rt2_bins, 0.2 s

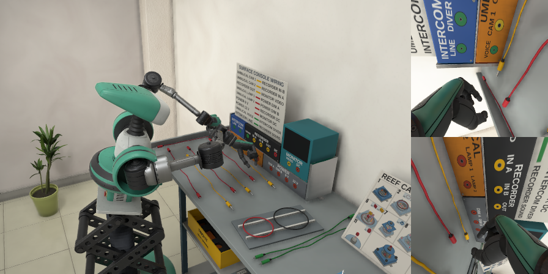R 620 6 84, 18 -72 -67, 98 20 5, 13, tips 15 28 125, 15 66 125, 6 44 74, -10 40 66, -21 39 60. L 529 455 85, -10 73 -68, -98 -19 -5, 13, tips 15 -27 124, 15 -66 125, 6 -44 74, -10 -40 66, -21 -39 60. Base. Camera 57 -1407 948, 21 88 -43, 97 -23 0

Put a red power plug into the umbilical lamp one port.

0 128 128 120 128 128 128 222 128 128 128 128 128 128 128 128 128 128 128 128 128 128 128 128 127 120 128 128 128 222 128 128 128 128 128 128 128 128 128 128 128 128 128 128 128 128 128 128
